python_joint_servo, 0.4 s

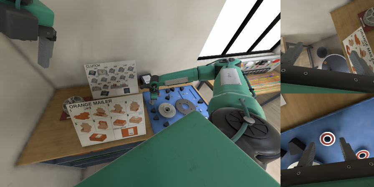R joints 77 65 -106 110 -106 67 -12, 489 -367 47, 0 0 -100, 88 -48 0, 56. L joints 151 15 -106 106 134 -115 -66, 378 98 589, 10 59 -80, 64 -66 -40, 110. Torso joints 776. Base. Head -30 49. Camera 122 -41 684, 57 -33 -75, -50 -87 0
right.servo_j([1.344, 1.140, -1.843, 1.921, -1.847, 1.165, -0.213])
right.gripper.move(0.056)
left.servo_j([2.640, 0.264, -1.847, 1.855, 2.332, -2.005, -1.159])
left.gripper.move(0.110)
torso.move(0.776)
base.move(0.000, 0.000, 0.000)
head.move(-0.520, 0.851)

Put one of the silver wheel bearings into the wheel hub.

right.servo_j([1.309, 1.117, -1.849, 1.887, -1.866, 1.131, -0.213])
right.gripper.move(0.050)
head.move(-0.518, 0.851)
